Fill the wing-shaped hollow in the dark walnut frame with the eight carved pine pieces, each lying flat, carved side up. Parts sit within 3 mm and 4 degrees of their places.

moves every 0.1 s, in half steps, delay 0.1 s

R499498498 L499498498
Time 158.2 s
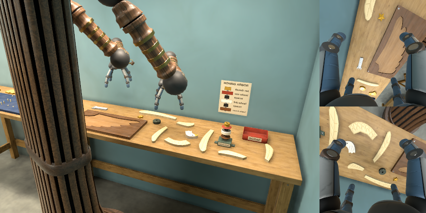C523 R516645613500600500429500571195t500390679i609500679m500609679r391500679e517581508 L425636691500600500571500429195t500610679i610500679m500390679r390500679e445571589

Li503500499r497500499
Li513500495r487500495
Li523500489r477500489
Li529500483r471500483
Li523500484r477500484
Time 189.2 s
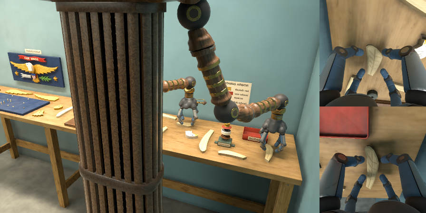C523 R663694560500600500542500409071t500454679i546500679m500545679r454500679e575613505 L551694644500600500556500417079t500550679i549500679m500450679r450500679e470605581

R498510499 L498510499
hold
hold
Rt500502500i497500500m500497500r503500500 Lt500498500i498500500m500502500r502500500
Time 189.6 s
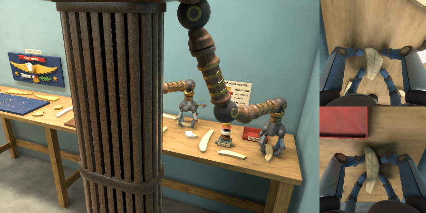C523 R663697560500600500542500409071t500454679i546500679m500545679r454500679e575613505 L551697644500600500556500417079t500550679i549500679m500450679r450500679e470605581

Rt500508500i491500500m500492500r509500500 Lt500492500i492500500m500508500r508500500
Rt500512500i488500500m500488500r512500500 Lt500489500i488500500m500512500r511500500
Rt500512500i488500500m500488500r513500500 Lt500488500i488500500m500512500r511500500
Rt500506500i495500500r508500500 Lm500512500r512500500
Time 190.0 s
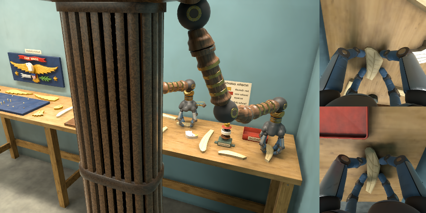C523 R663697560500600500542500409055t500463679i538501680m501537680r463499680e575613505 L551697644500600500556500417062t500541679i541499679m501459679r458500679e470605581

Rt500501498i495499497m499495497r504501497 Lt500498498i497501498m499503498r504500498
Rt500503497i491498495m499491495r506502495 Lt500496497i493502496m498506496r508500496
Rt500504497m499492495r506503496 Lt500495497i493503496m497505496
Lr508499497
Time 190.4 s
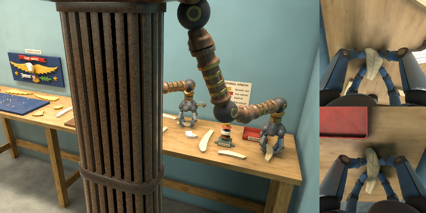C523 R663697560500600500542500409053t500463678i537501679m501536679r464498678e575613505 L551697644500600500556500417060t500541679i539499678m502461678r459501679e470605581

Ri492498497m498494497r506504498 Li495503498m496504498
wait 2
R498496499 Li495504499m496504499
R498488499 L498492499
R498474499i493497497r506505498 L498482499
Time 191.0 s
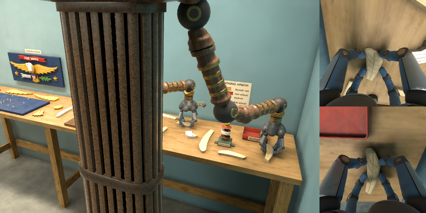C523 R663697560500600500542500409053t500464678i537501679m501536678r464499678e575613505 L551697644500600500556500417060t500541679i539499678m501461678r459501679e470605581

R496452499 L498466499i495505498m495504499r508498497
R496432499 L496454499
R498424499e512496492 L496448499
R498422499i492496497m497493498e519492493 L498450499
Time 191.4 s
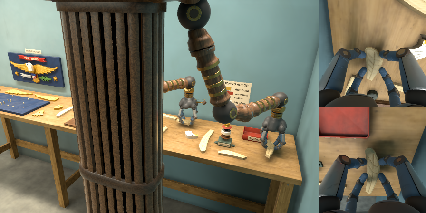C523 R663686560501600500542500409053t500464678i537501678m501536678r464499678e574613504 L551689644501600500556500417060t500541679i539499678m501461678r459501679e468606580

R499422498 L498462499
R498422499 L498476499
R498422499 L498490499
R498420501
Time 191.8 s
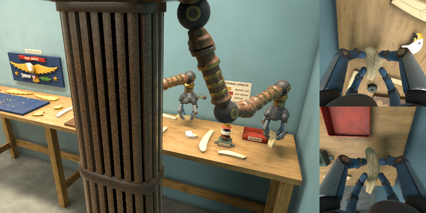C523 R663671560501600500542500409053t500464678i537501678m501536678r464499678e575613503 L551682644501600500556500417060t500541679i539499678m501461678r459501679e468606579

R498422501 L498498499
R498428499e530486496
R498446499e528488495
R497468497
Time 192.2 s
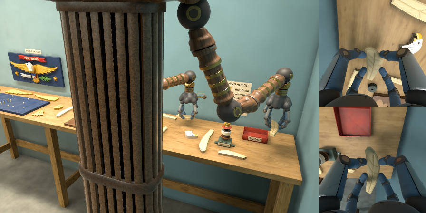C523 R663653560501600500542500409053t500464678i537501678m501536678r464499678e580611502 L551682644500600500556500417060t500541679i539499678m501461678r459501679e468606579

R498484499i492495497m496493497
hold
hold
hold
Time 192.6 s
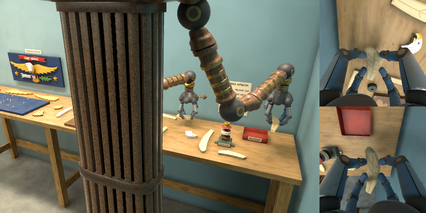C523 R664650560500600500542500409053t500464678i537500678m501536678r464499678e581610502 L551682644500600500556500417060t500541679i539499678m501461678r459501679e468606579

B500501500
B499506500
B498514500
B498524500
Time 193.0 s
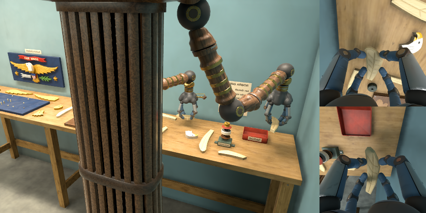C523 R662651560500600500542500409053t500464678i537500678m501536678r464499678e580610503 L550682644500600500556500417060t500541679i539499678m501461678r459501679e467606580

B497533501
B496542501
Li496505499m494504499r509497497 B495550501
Rm495494498r506505498 B495556501
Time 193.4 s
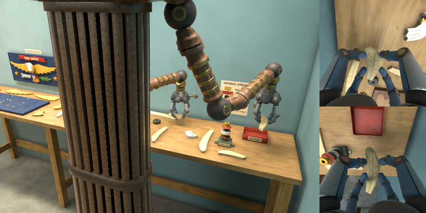C523 R647650565500600500542500409053t500464678i537500678m501536678r464499678e567610507 L534682649500600500557500418060t500541679i539499678m501461678r459501679e454606583

B494561501
B494564501
B494566501
B494567501
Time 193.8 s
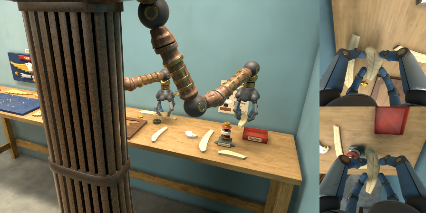C523 R620650574500600500542500409053t500464678i537500678m501536678r464499678e542610515 L508682657500600500557500418061t500541679i540499678m501460678r459500679e428606591

B494567501
B494565502
B494562502
B494557501
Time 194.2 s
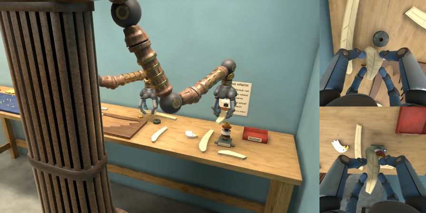C523 R592650583500600500543500410053t500464678i537500678m501536678r464499678e514610524 L479682666500600500557500418061t500541679i540499678m501460678r459500679e400606600

B495550500
B496543501
B497534501
B498525500
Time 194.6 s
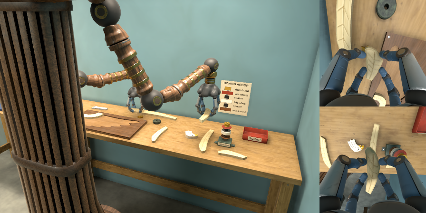C523 R571650589501600500543500410053t500464678i537500678m501536678r464499679e492610530 L458682672501600500557500418061t500541679i540499678m501460678r459500679e378606606

R499500498 B499516500
hold
hold
hold
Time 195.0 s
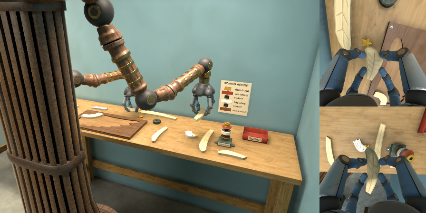C523 R566650591501600500543499410053t500464678i537500678m501536678r464499679e485610533 L453682674501600500558500418061t500541679i540499678m501460678r459500679e371606608

hold
hold
L492496500500500500500
hold
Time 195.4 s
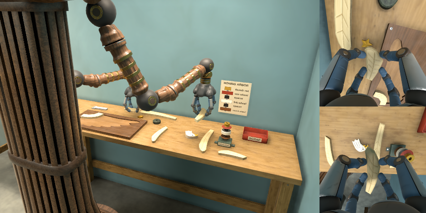C523 R567651591500600500543500410053t500464678i537500678m501536678r464499679e485610533 L453682674500600500557500418061t500541679i540499678m501460678r459500679e371606608

hold
hold
hold
L498498499
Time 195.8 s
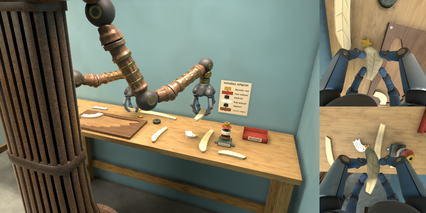C523 R566651591500600500543500410053t500464678i537500678m501536678r464499679e485610533 L453682674500600500557500418061t500541679i540499678m501460678r459500679e371606608

R496496499e496502516
Re492504525
Re492502523
Re493502522
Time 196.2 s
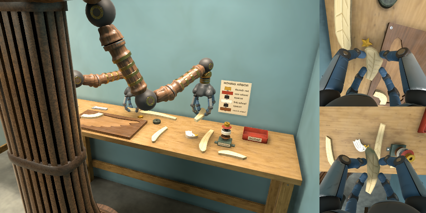C523 R566650591500600500543500410053t500464678i537500678m501536678r464499679e483611535 L453682674500600500557500418061t500541679i540499678m501460678r459500679e371606608

Re493502522
Re495502520
Re495500520
Re495500520
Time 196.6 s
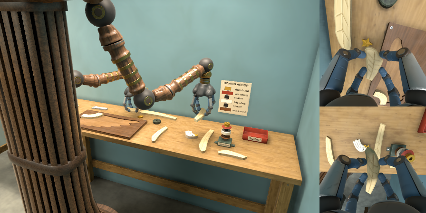C523 R566650591500600500543500410053t500464678i537500678m501536678r464499679e480612540 L453682674500600500557500418061t500541679i540499678m501460678r459500679e371606608

R496498499e495500520 L496498499
R492502500499496498500 L492498500
R484508502499490498500 L482496503500496500500
R463522508500478500500 L459496511500492500500
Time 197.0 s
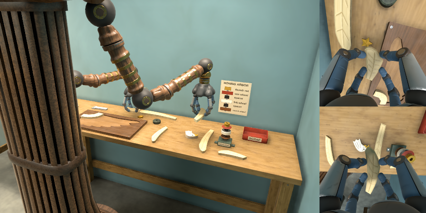C523 R566651591501600500545500411053t500464678i537500678m501536678r464499679e478612543 L452682674500600500558500418061t500541679i540499678m501460678r459500679e371606608

R440536514500464500500 L434494517500488500500
R418548519500448500500 L407494524500482500500
R403556525502438499500 L390492531500478500500
R397560527502434501500 L383494535500476500500
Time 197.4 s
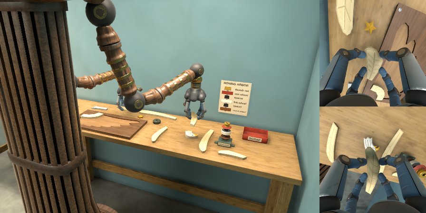C523 R552660595500600500571500429053t500464678i537500678m501536678r464499679e468616541 L437680679500600500567500425060t500541679i540499678m501460678r459500679e363610606

R397562527501434502500 L382494533500476500500
R399562526502434499500 L385494534500476500500
R398558529502432499500 L385494534501476502500
R397548527502432501500 L382496533501476502500
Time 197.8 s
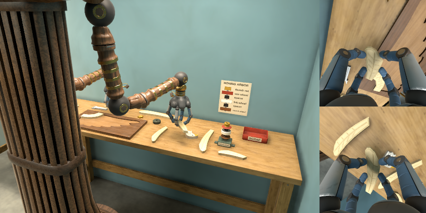C523 R530674601500600502596501473053t500464678i537500678m501536678r464499679e449620539 L411679687501600500579499439060t500541679i540499678m501460678r459500679e350615602

R397538527502434499500 L381498533501476502500
R397522527502434499500 L381498533499476502500
R397508527502434499500 L381500533499476502500
R397500527504434499500 L383500535500476500500
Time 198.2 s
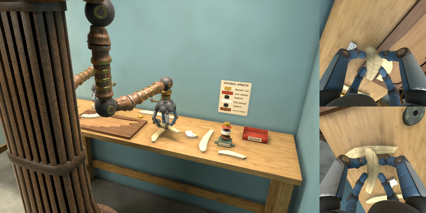C523 R507681607499600502597501524053t500464678i537500678m501536678r464499679e433621536 L385679694500600500589500454060t500541679i540499678m501460678r459500679e342617600

R397500527502432499500e447496487 L384498532500476500500
R399498526502432499500 L382498533501478502500
R399498526502434499500 L382498533501478502500
R397500527502434499500 L386498532501476502500
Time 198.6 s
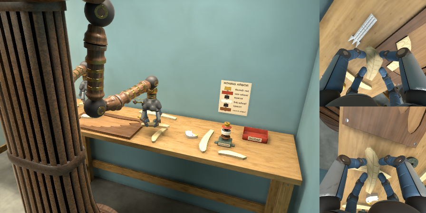C523 R482682615498600504568499573053t500464678i537500678m501536678r464499679e419620531 L356679703501600499596499473060t500541679i540499678m501460678r459500679e336618601

R399500526504434499500 L390498531502476501500
R401500526504434499500 L406498527502480501500
R399500524504434499500 L427498521501486502500
R401498526504432499500e492498486 L455498512501492502500
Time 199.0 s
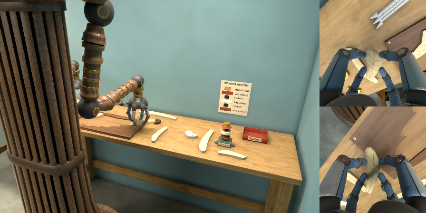C523 R463682620498600505530496595053t500464678i537500678m501536678r464499679e414619526 L337679708501600500599499487060t500541679i540499678m501460678r459500679e334617604

R401498526504432499500 L481498505501496502500
R401500526504434499500 L494498500
R401500526504434499500
R401498526504434499500
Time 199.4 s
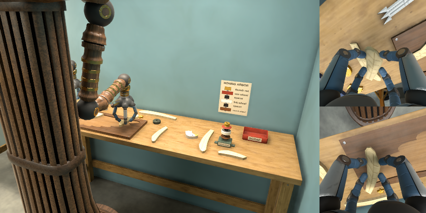C523 R441682626497600505479494597053t500464678i537500678m501536678r464499679e414619522 L332679710500600500599500489060t500541679i540499678m501460678r459500679e334617606

R401498524504434499500
R399498526504434499500
R399500526504434499500
R401500526506432498500
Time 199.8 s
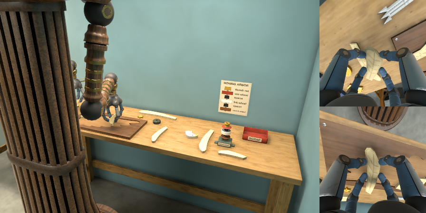C523 R416682633496600506429493570053t500464678i537500678m501536678r464499679e421620525 L333679710500600500599500489060t500541679i540499678m501460678r459500679e334617606

R403498525506434498500
R403498525506434498500
R407500524504436499500
R421506521504446499500 Lt500494498i496505499r508498497
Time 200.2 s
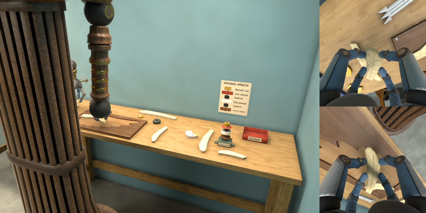C523 R396682638496600507405494532053t500464678i537500678m501536678r464499679e427621532 L333679710500600500599500489060t500541679i540499678m501460678r459500679e334617606

R440514516504460499500
R465522507502476501500
R484526502502488501500
R498520499
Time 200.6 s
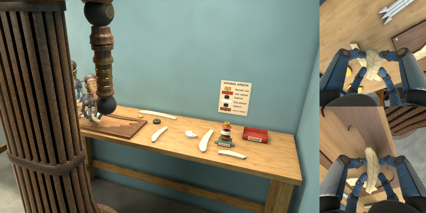C523 R385686642495600507400495505053t500464678i537500678m501536678r464499679e432621542 L333679710500600500599500489060t500540679i540499679m501460678r459500679e334617606

R502510499
R504502499501502502500
R502500499
hold
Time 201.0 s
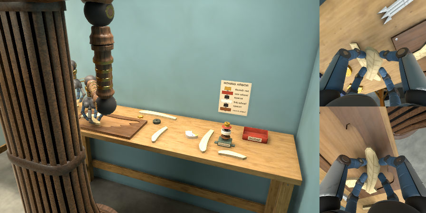C523 R384688642495600507400495505053t500464678i537500678m501536678r464499679e432621542 L333679710500600500599500489060t500540679i540499679m501460678r459500679e334617605

hold
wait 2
R503498497 L503496497
R505500497 L505496495
hold
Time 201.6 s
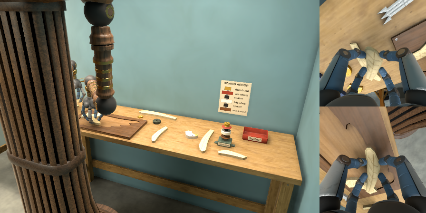C523 R385688642495600507400494505053t500464678i537500678m501536678r464499679e432621542 L333679710500600500599500489060t500540679i540499679m501460678r459500679e334617606

hold
R501498496500498500500
hold
hold
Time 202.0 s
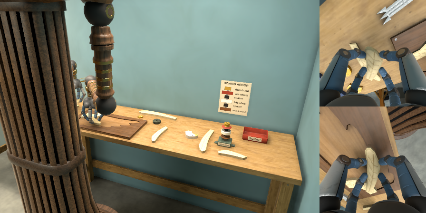C523 R385689642495600507400494504053t500464678i537500678m501536678r464499679e432621542 L333679710500600500599500489060t500540679i540499679m501460678r459500679e334617605

R501502496
R498506494501500502500
R498510494
R501512496
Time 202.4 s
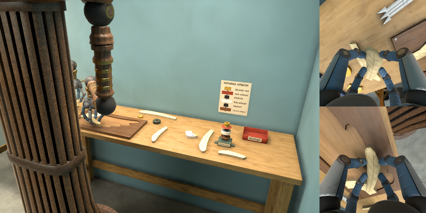C523 R385690641494600507400494504053t500464678i537500678m501536678r464499679e432621541 L333679710500600500599500489060t500540679i540499679m501460678r459500679e334617605

R501510498
R501506498
R503502495
R504500493
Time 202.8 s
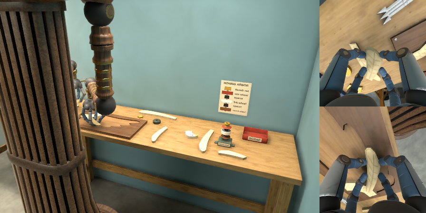C523 R385692641494600507400494504053t500464678i537500678m501536678r464499679e432621541 L333679710500600500599500489060t500540679i540499679m501460678r459500679e334617605

R504498493
R504498493
R503500495497500497500
R502502499495500495500
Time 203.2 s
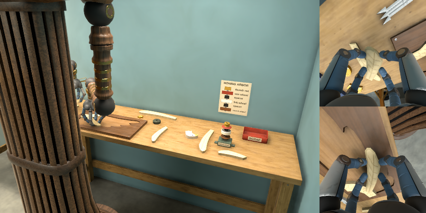C523 R385692640494600507400494504053t500464678i537500678m501536678r464499679e431621539 L333679709500600500599500489060t500540679i540499679m501460678r459500679e334617605

R502502499495500495500
R499500498495500495500
R499500498495500495500
R499500498495500495500
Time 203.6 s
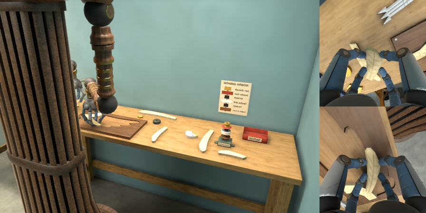C523 R385693641498600503400498504053t500464678i537500678m501536678r464499679e433621544 L333679710500600500599500489060t500540679i540499679m501460678r459500679e334617605

R499500498495500497500
R501502498t500502499i495497498m497495498r504503498
R501500498t500501500i499499500m499499500r501501500
Rt500499500i501500500m500501500r499500500
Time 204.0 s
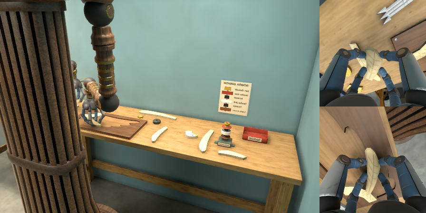C523 R385693641500600500400500504054t500463678i537501678m501537679r464499679e435620549 L333679710500600500599500489060t500540679i540499679m501460678r459500679e334617605

R501498498500500500500t500498500i502499500m500501500r498500500
Rt500497500i502499500m500502500r498501500
Rt500497500i502499500m500502500r497501500
Rt500496500i504500500m499505500r495501500
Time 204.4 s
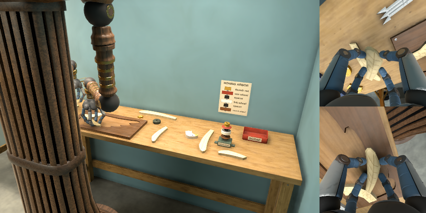C523 R385693641500600500400500504059t500460678i539500679m501539679r461499679e435620549 L333679709500600500599500489060t500540679i540499679m501460678r459500679e334617605

Ri504500500
hold
Rt500499500
Rr499500500
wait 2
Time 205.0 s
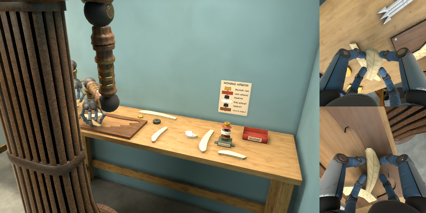C523 R385693641500600500400500504067t500457678i543500679m500543679r457500679e435620549 L333679710500600500599500489060t500540679i540499679m501460678r459500679e334617605

R501494498 L502500493500502500500
R501484498t500496500i503500500m500503500r497500500 L505502488502508499500
R508468500500506500500t500491500i509500500m500509500r491500500 L513504472502524501500
R520454505500514500500t500490500i510500500m500510500r490500500 L519508454502540501500
R541454514500528500500 L525508436503554503500
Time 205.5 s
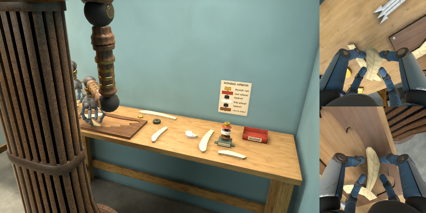C523 R386690641500600500400500506074t500453678i546500679m500546679r454500679e435620549 L334680707500600501598500481060t500540679i540499679m501460678r459500679e333618602

R562462523500544500500 L528504426505564503500
R579478533500556500500e524496521 L532502424503568503500
R588492537500562500500e527494524 L532500424503570503500
R595498539498566499500e524494523 L532500425501570504500
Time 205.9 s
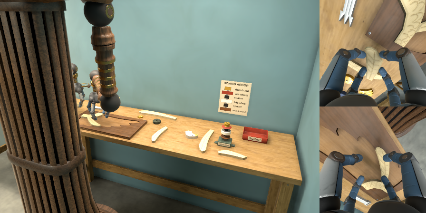C523 R398682646500600500407500536088t500446678i554500679m500554679r446500679e437620550 L340681692498600504579504439060t500540679i540499679m501460678r459500679e326621586

R593500538500566500500e521496524 L532500424502568506500
R593500540500566500500 L530500424502568506500
R593500538500568500500 L529498422502568506500
R591502538499566498500 L529498422502568506500
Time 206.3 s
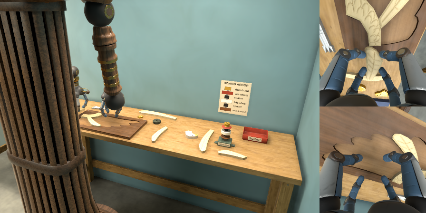C523 R418682655500600499436500577088t500446678i554500679m500554679r446500679e442619554 L347682676497600508537508407060t500540679i540499679m501460678r459500679e317621572

R593502538501566498500 L530500424500568508500e448490458
R593502538502566499500 L530500424500568508500
R593504538502566499500 L528502426500566508500
R593502540502566499500 L525506438500556506500
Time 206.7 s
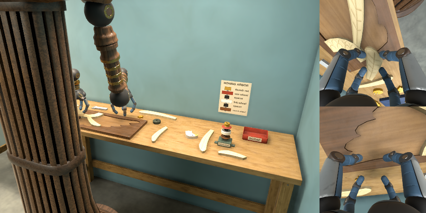C523 R438683664500600499482501598088t500446678i554500679m500554679r446500679e448617561 L353682660496599511485510402060t500540679i540499679m501460678r459500679e305618561

R591502538500566500500 L520512451500544506500
R591502540500566500500 L512522468501526504500
R591502540501566498500 L506528484500512500500
R591502538501566498500 L500522494
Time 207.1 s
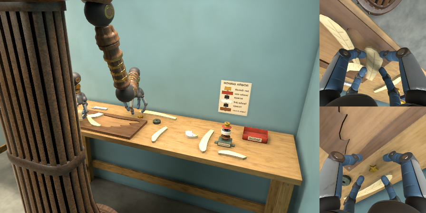C523 R459684673499600499533501595088t500446678i554500679m500554679r446500679e455613570 L358685649495599513452509413060t500540679i540499679m501460678r459500679e297616557

R591502538501566498500 L499510498
R591502538502566499500 L499504498
R588502535502564499500
R576502530502554499500
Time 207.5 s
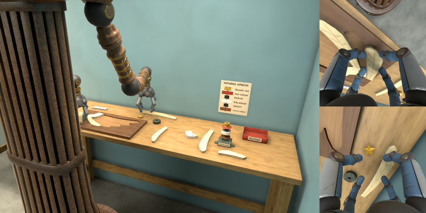C523 R479685682500600499575501566088t500446678i554500679m500554679r446500679e462607580 L358688649495599513451509413060t500540679i540499679m501460678r459500679e297616557

R560500524501542498500
R537498515501528498500
R516498506501514498500
hold
